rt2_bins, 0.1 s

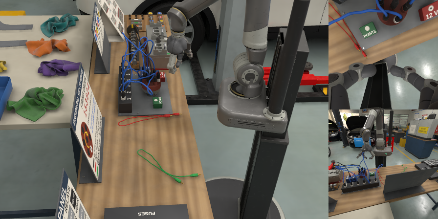R 383 -127 199, 1 -2 -100, -22 -98 2, 26, tips 0 -26 158, 30 124 157, 0 24 161, -30 125 157. Base. Camera 198 1501 1171, 11 -79 -60, -99 -17 3

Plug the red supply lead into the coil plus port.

0 123 138 120 127 133 142 211 128 128 128 128 128 128 128 128 128 128 128 128 128 128 128
